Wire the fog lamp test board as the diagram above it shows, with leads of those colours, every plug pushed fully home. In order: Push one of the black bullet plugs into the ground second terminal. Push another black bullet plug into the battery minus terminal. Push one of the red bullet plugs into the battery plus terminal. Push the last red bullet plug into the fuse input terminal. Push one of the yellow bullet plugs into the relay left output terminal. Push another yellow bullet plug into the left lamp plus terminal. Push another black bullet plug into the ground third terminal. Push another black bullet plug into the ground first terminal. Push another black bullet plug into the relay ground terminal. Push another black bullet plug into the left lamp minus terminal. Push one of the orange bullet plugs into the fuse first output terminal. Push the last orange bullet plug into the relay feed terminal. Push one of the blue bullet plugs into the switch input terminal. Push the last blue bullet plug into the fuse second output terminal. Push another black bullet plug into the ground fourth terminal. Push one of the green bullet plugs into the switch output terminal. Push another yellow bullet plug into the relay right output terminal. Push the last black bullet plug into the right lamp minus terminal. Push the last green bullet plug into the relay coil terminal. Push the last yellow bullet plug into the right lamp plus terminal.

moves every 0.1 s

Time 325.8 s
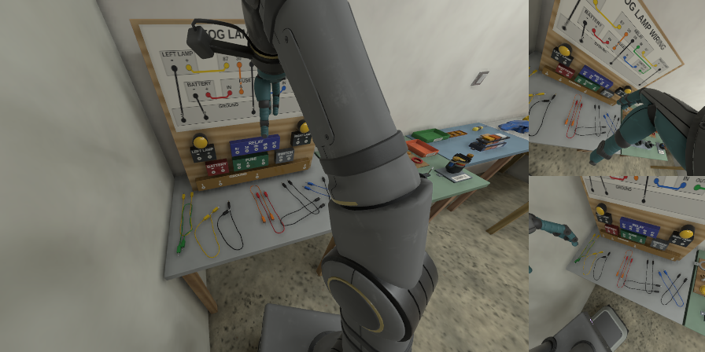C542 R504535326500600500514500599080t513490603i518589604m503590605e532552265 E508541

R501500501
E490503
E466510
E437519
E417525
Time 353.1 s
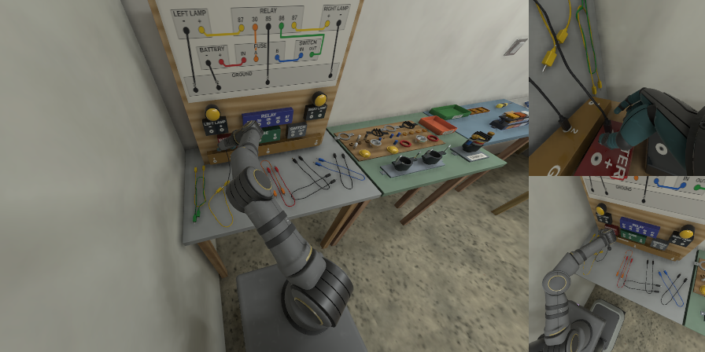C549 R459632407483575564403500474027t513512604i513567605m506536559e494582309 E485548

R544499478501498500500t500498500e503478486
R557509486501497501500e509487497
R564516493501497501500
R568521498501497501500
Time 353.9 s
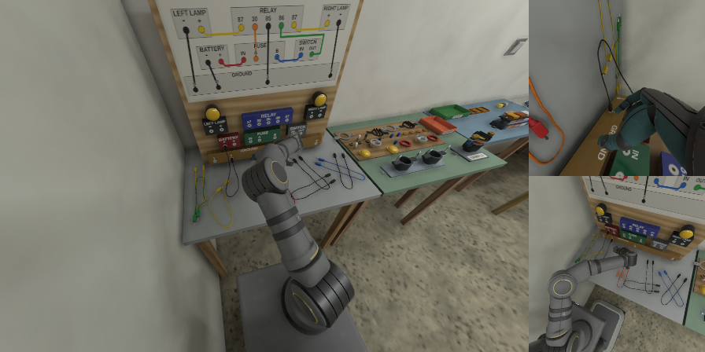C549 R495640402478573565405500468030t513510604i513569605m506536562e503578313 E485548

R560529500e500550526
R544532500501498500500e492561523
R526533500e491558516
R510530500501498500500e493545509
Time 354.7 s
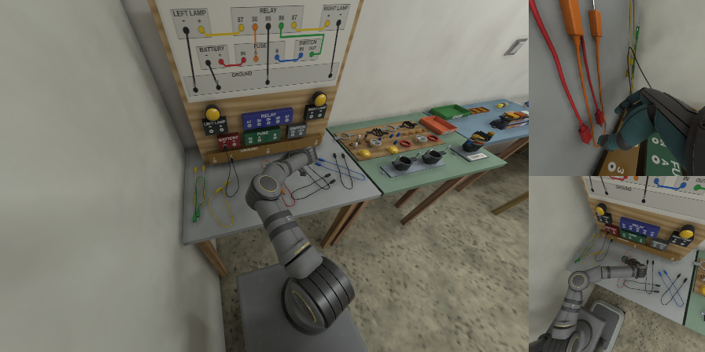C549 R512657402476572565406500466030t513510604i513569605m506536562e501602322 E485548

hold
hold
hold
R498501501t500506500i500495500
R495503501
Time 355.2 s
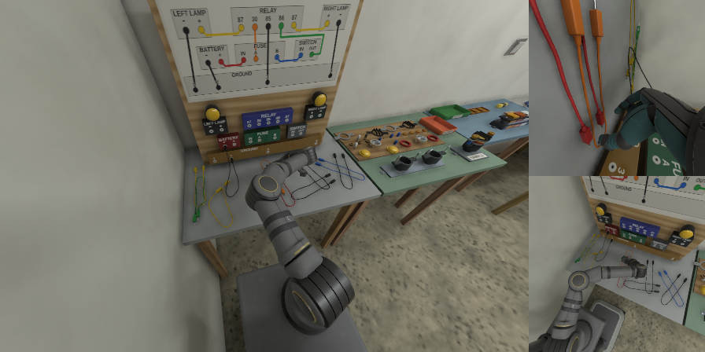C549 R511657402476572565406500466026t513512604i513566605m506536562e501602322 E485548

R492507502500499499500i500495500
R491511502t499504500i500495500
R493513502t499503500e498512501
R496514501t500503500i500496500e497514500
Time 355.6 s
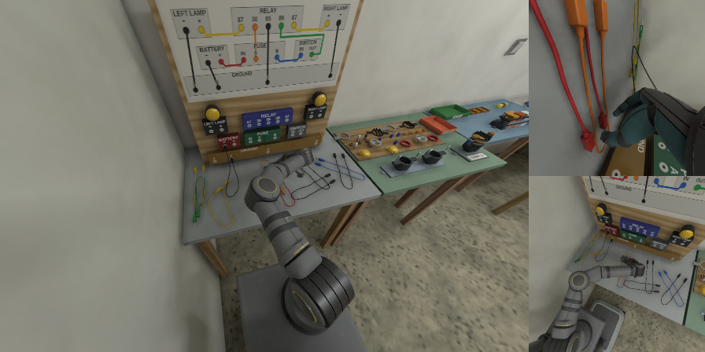C549 R509660402476572565406500465019t512517604i513561605m506536562e501604322 E485548

R499512500t500504500i500496500
R500509500t500504500i500496500
Rt500504500i500496500
R501503500t500504500i500496500
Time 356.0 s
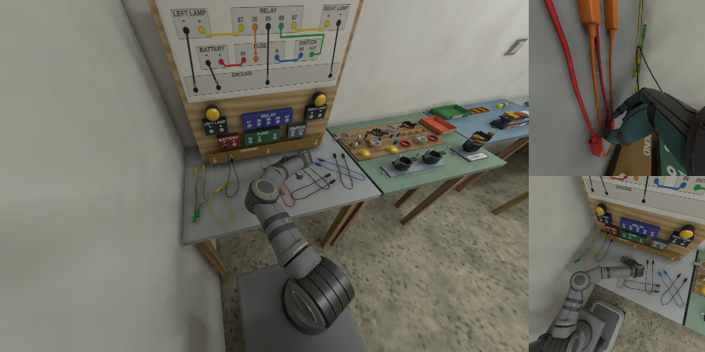C549 R508663402476572565406500465013t513521604i513556605m506536562e500607322 E485548

Rt500504500i500496500
Rt500504500i500496500
Rt500505500i500496500
Rt501505500i501496500
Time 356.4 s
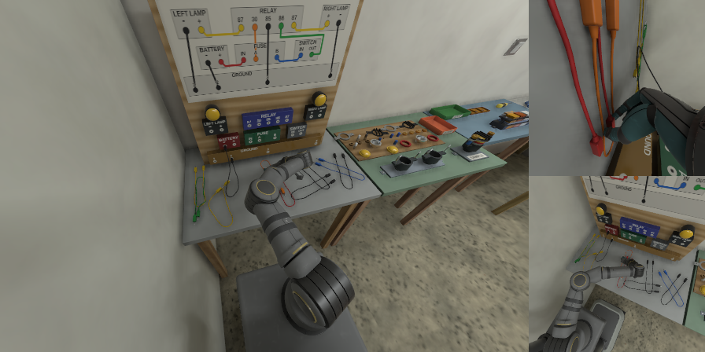C549 R509664402476572565406501465007t512524605i513551605m506536562e500607322 E485548

Rt501505500i500496500
Rt501506500i500496500
Rt501506500i500495500
Rt501504499i500498499
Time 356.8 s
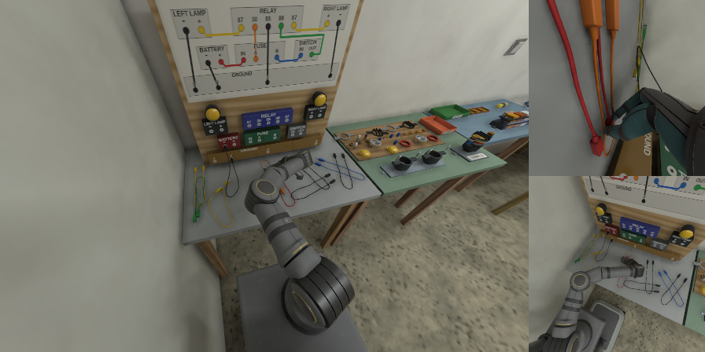C549 R509663402476572565406501465003t511527605i513549606m506536562e500607322 E485548

Rt502510497i501492497m500500499
Rt502515495i502487495m500500497
R500497501t502516495i502486495
R500492501500500501500m500500497
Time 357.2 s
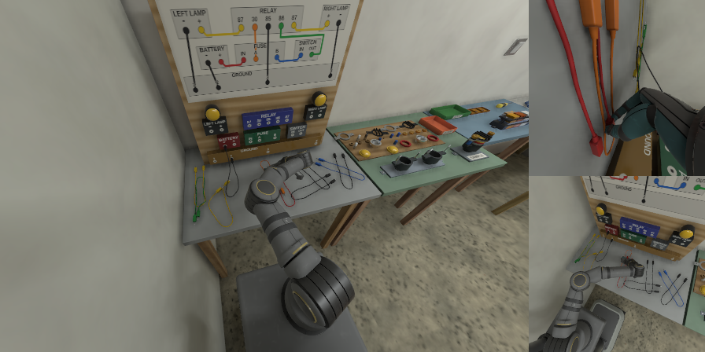C549 R509664402476572565406500465001t511528605i513548605m506537559e500607322 E485548

R500483501m500500497
R500474500
R494464499e493485494
R484457497499501500500m500500497
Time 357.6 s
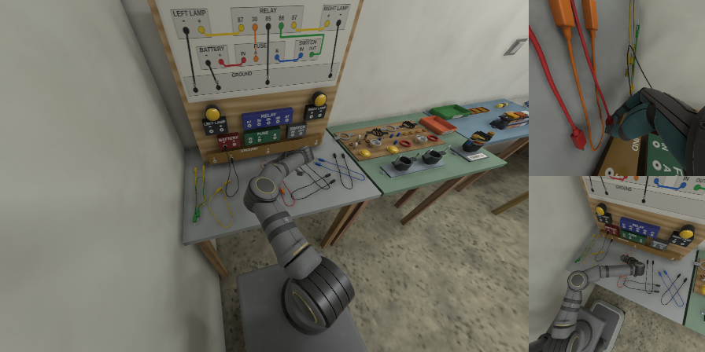C549 R508655402476572565406500465001t511529605i513548605m506537557e500604321 E485548

R471454495499502500500
R459455493499503500500
R450458491499504500500m500501498e471477471
R445460490499504500500e471481469
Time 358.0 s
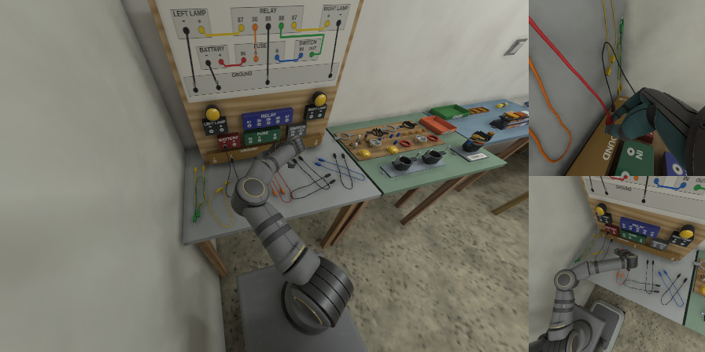C549 R495641400478573565405500468001t511529605i513548605m506537553e492596314 E485548

R443464491498504500500e473485468
R443468494498504500500
R447475501499503500500
R454484511499502500500
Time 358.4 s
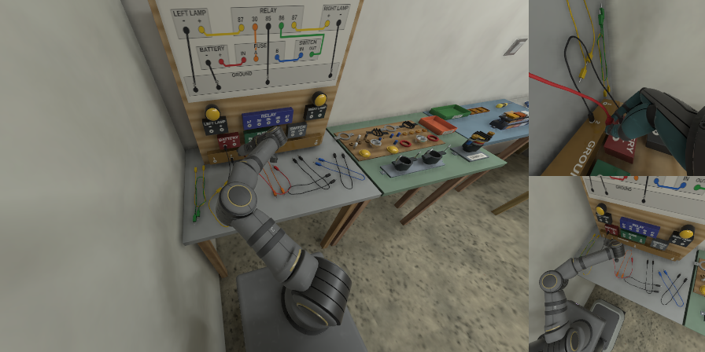C549 R477631399481574565404500472001t511529605i513548605m506538553e485592306 E485548

R466495519500502500500
R477504523
R487508523500501500500
R493508519
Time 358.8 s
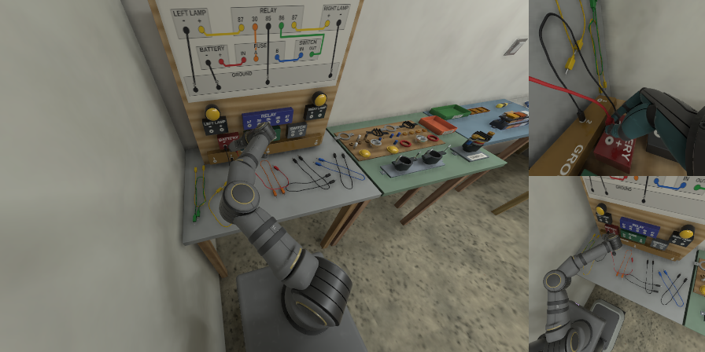C549 R470632406482574564404500474001t511529605i513548605m506538553e486593308 E485548

R497506513
R499503507
hold
hold
hold
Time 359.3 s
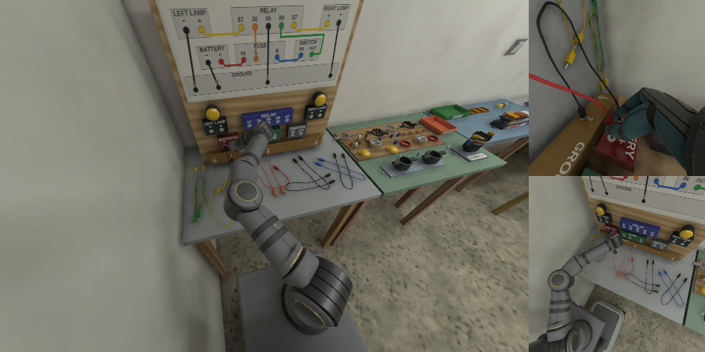C549 R469634408482574564404500474001t511529605i513548605m506538553e488595310 E485548

R501500500
hold
R501500501
R501500504
R501499506
R501499507
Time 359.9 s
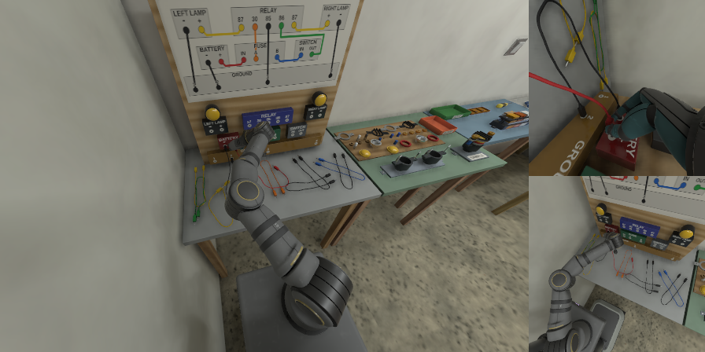C549 R469634409482574564404500474001t511529605i513548605m506538553e489595311 E485548

R500499507
R498500507
R498500506
hold
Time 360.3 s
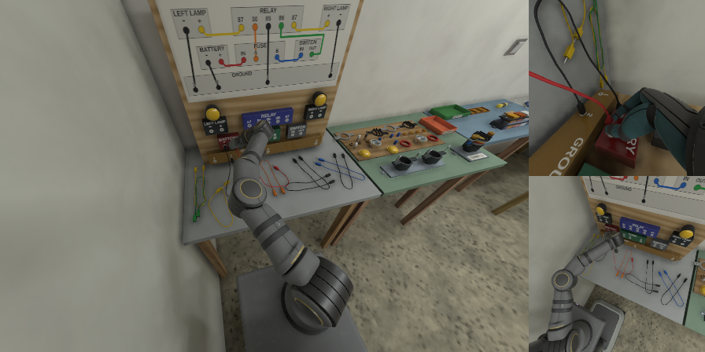C549 R468634411482574564404500474001t512529605i513548605m506538553e491596313 E485548

hold
R501500500
R501500500
hold
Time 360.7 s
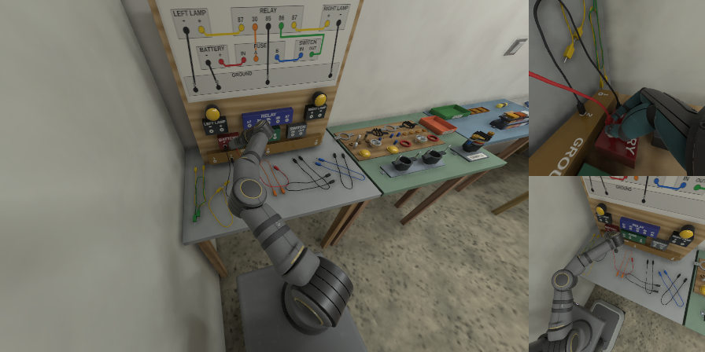C549 R468634411482574564404500474001t512528605i513548605m506538553e491596313 E485548

hold
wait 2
R500501504t502518494i503484494
R499501507t504527488i505475488
R499502509t504531485i506471484
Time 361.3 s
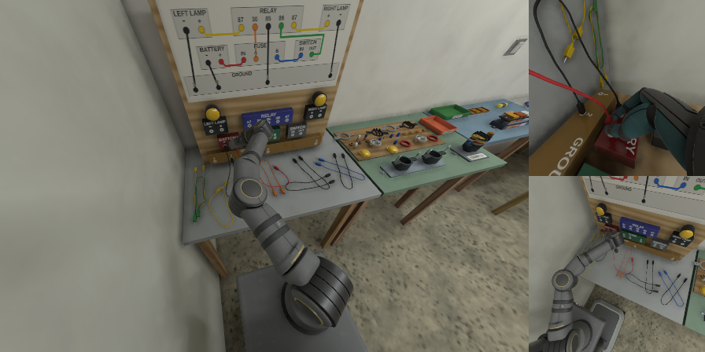C549 R468634412482574564404500474001t512529605i514547606m506538553e491596314 E485548

R499501511
R499502511
R500501511
R501502512
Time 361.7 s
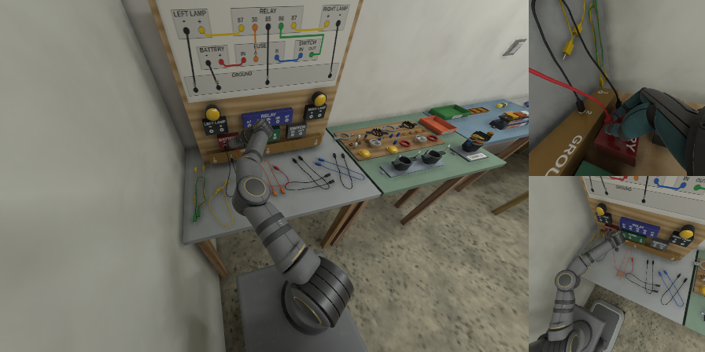C549 R468634414482575564404500473000t513529605i514547606m506538553e493597316 E485548

R502502512
R503503514
R504503513
R505503512
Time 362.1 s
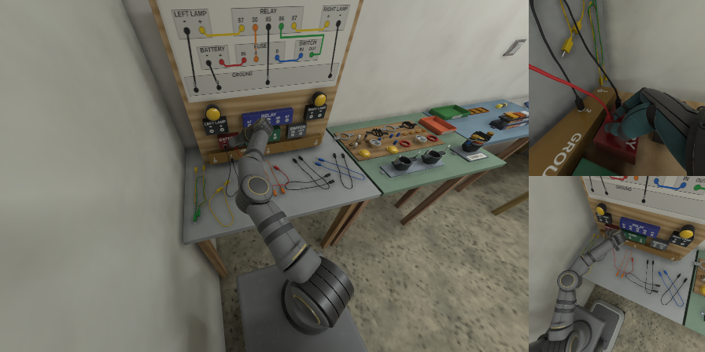C549 R468634416482575564404500473000t514531604i514548606m506538553e495597318 E485548

hold
hold
hold
hold
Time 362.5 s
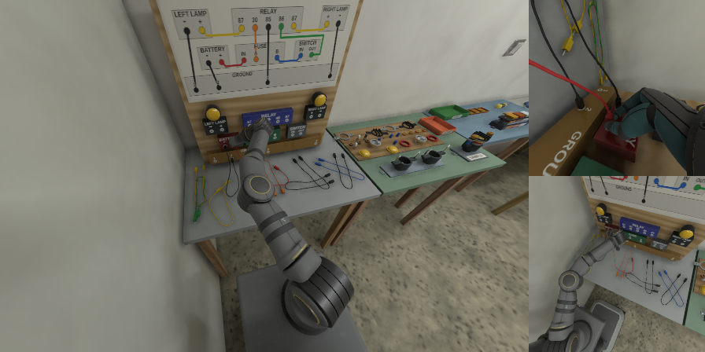C549 R468633416481575564404499472000t515532604i514550606m506538553e496598319 E485548

R502503505t501521491i504475489
R501503501t500507497i501491497
R500502498t500499500i500500499
R499502497t500498500i500500499
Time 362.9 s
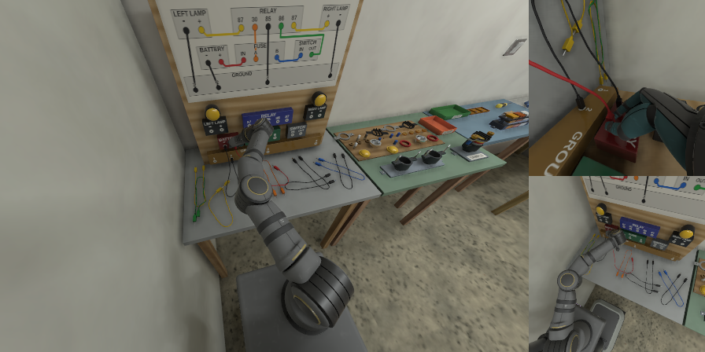C549 R468634415482574564404500473001t515531604i513553606m506538553e495597317 E485548

R499501497t500497500i500501500
R500500497t500498500i500501500
R501497494499502500500t500495500i500505500m500500501
R503493490498503499500t499489500i499508499m500500503
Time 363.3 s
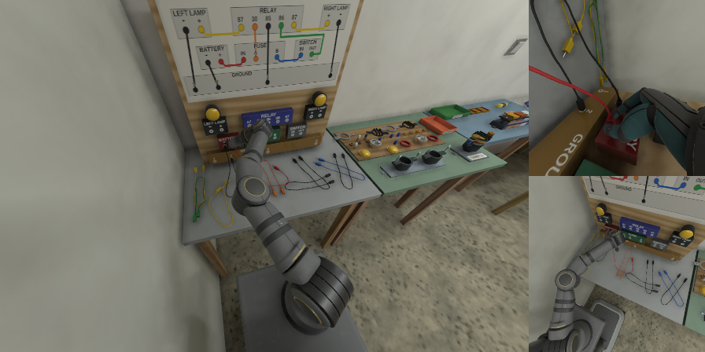C549 R468634413483575564403500474007t514527604i513555606m506538553e493596315 E485548

R506488483496506499500t499485500i500512499m500500505
R509484477494509499500t499485500i500512499m499500505e481486477
R512483478492514499500m499500505
R514484482489518498500m500499504
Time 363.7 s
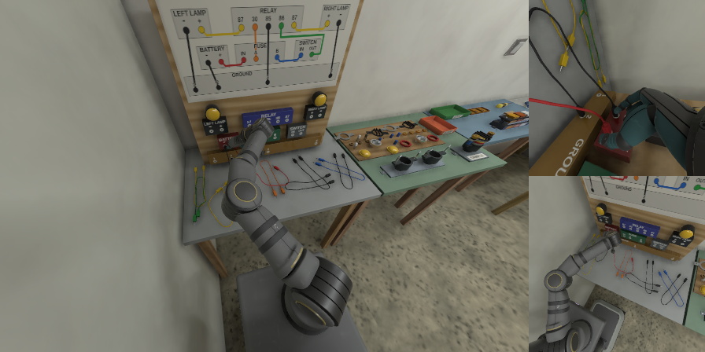C549 R471629407490579561401500485029t513511604i513568605m505537560e488592309 E485548

R515486489488520499500m500499503
R515489493487521499500
R516490495486521500500m500500501
R516491497486521501500
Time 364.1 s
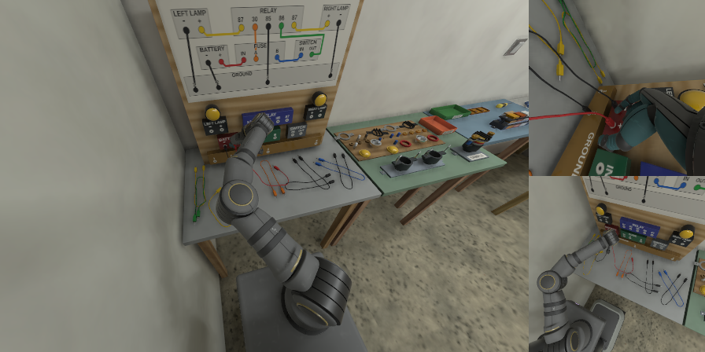C549 R475627404502586551400500505030t513510604i513569605m505536562e486589305 E485548

R516492498487521502500
R516493499487521503500e502499501
R516493499487521503500e502500502
R517493499487521504500e504499504
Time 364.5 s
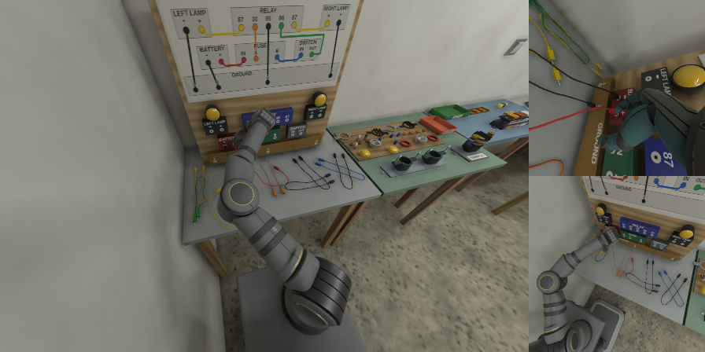C549 R481624403511593535405500530030t513510604i513569605m505537562e486588305 E485548

R517494500488521505500e504499504
R517495500488521505500
R517496500488521506500
R517497500489522507500
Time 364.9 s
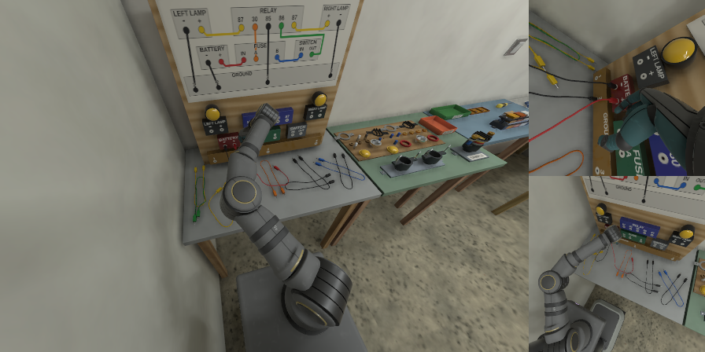C549 R486623402511597519414500552030t513510604i513569605m505537562e488588307 E485548

R518498500489522508500
R517499500490522508500
R517501500490521509500
R518502500491521509500
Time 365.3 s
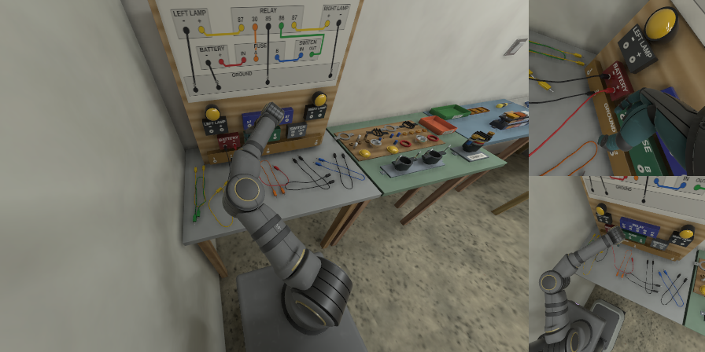C549 R491623402505600506429499571030t513510604i513569605m505537562e489586308 E485548

R519503499491521510500e503500503
R519504499492521510500e501502502
R518505499492522511500
R518507500493522511500
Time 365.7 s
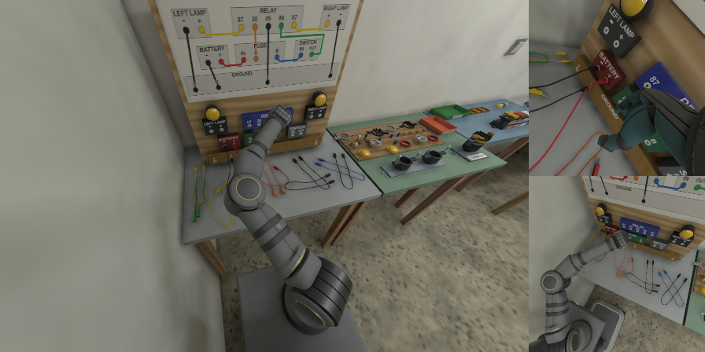C549 R496624401494600497448499585030t513510604i513569605m505537562e490587308 E485548

R518508499494522511500
R519509499494521512500
R518510499495521512500
R519511499496521512500e498501499
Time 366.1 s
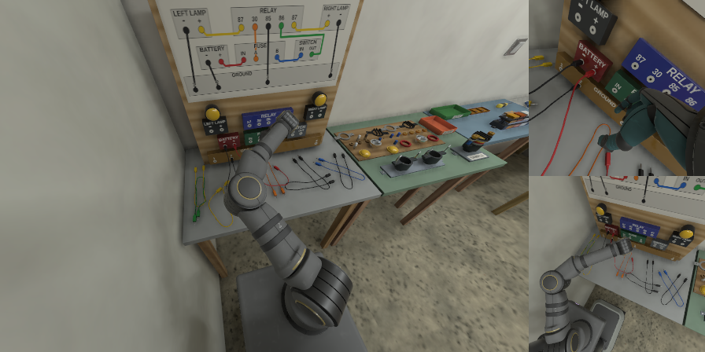C549 R502627401480598494469500595030t513510604i513569605m505537562e490586308 E485548

R518512499497521512500e497502498
R518513498497521513500e497502498
R519515498498522513500e496501496
R519516498499522513500e496501497
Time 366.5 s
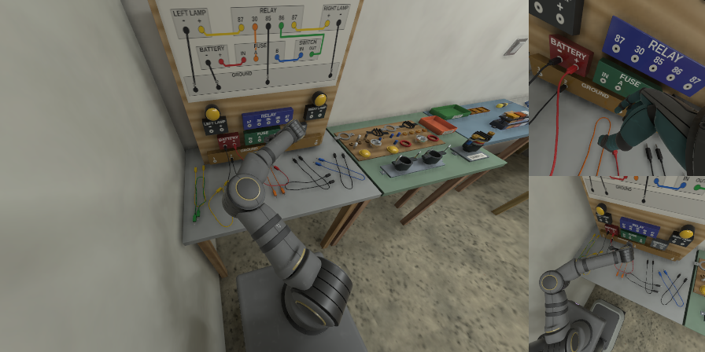C549 R507631400465594498493500600030t513510604i513569605m505537562e490586308 E485548

R519517498500522513500e496501496
R518518497500521513500e496501496
R518518497501521513500e495501495
R517519497502521513500e495502496
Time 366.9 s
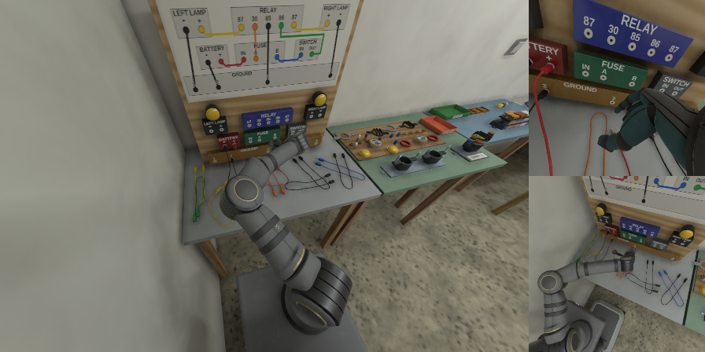C549 R512637400452588508516500599030t513510604i513569605m505537562e488587306 E485548

R517519497503521513500
R517519497504522512500
R516520498504522512500
R515520498505522512500
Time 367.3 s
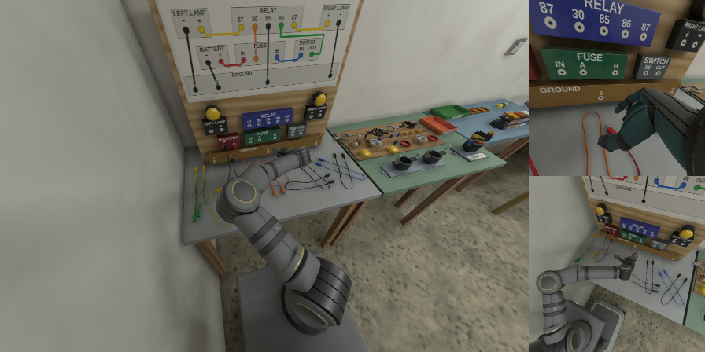C549 R517643400444580524539500592030t513510604i513569605m505537562e487587305 E485548

R515522498505521512500
R513523499506521511500
R510527501507521510500e490517497
R506529503507520509500e489521497
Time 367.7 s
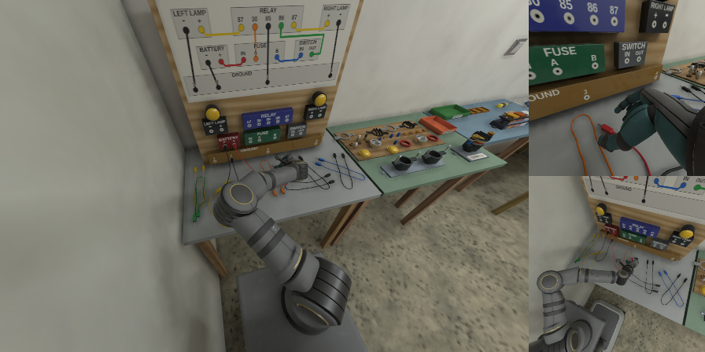C549 R520650400443570542559500581030t513510604i513569605m505537562e485590304 E485548

R503527504506517508500e490522498
R502522503505513506500
R501515502
hold
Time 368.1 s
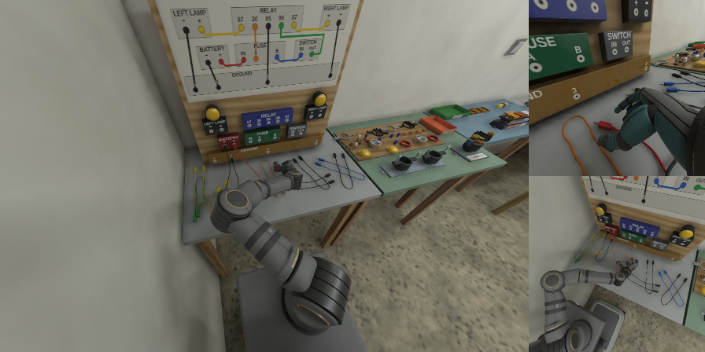C549 R521657401445564553570500572030t513510604i513569605m505537562e482596304 E485548

hold
hold
hold
R500500504500501500500t500504500i500497500
R498502508t500506500i500495500
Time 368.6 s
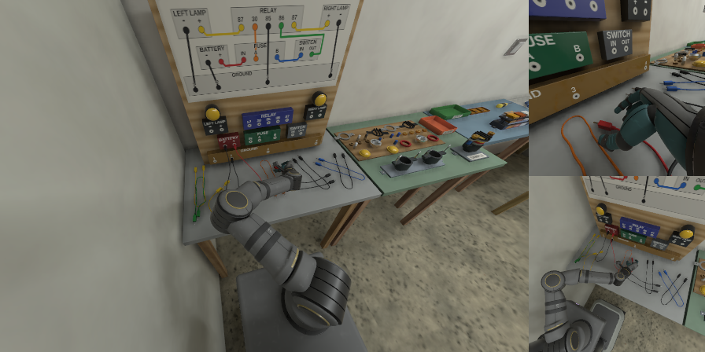C549 R521657402445564554570500571028t513511604i513567605m505537562e482597304 E485548

R496505513500502500500i500495500
R495509515t500504500i500496500
R496513513t499504500i499496500
R498515509500501500500i499496500
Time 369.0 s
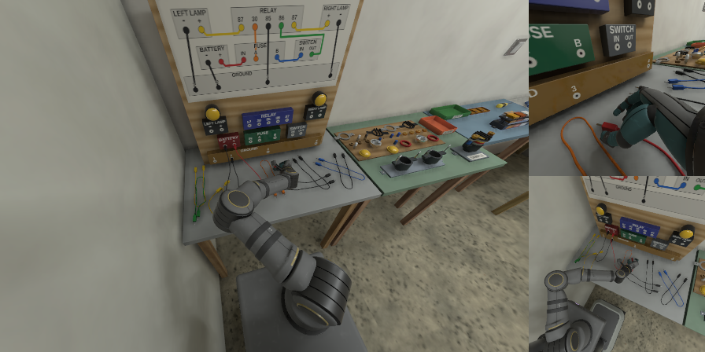C549 R519660406446564555571500570020t513517604i513562605m505537562e483599305 E485548

R499514504t500503500i500496500
R500511501t500503500i500496500
R500507501t500503500i500496500
Rt500503500i500496500
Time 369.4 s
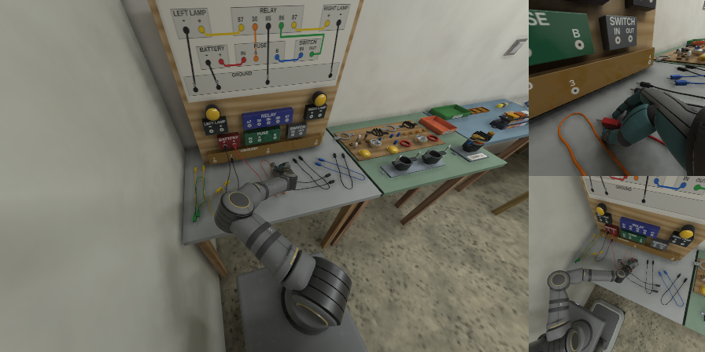C549 R519664407446564555571500570014t513520604i513557605m505537562e483602306 E485548

R501501500t500503500i500496500
Rt500503500i500496500
Rt499504500i500496500
Ri500496500
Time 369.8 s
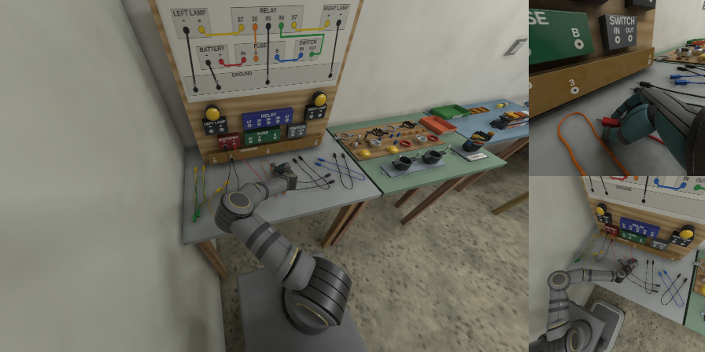C549 R519664407446564555571500570009t513523604i513553605m505537562e483602306 E485548

Rt499504500i500496500
Rt499504500i500496500
Rt499504500i500495500
Rt499504500i500495500
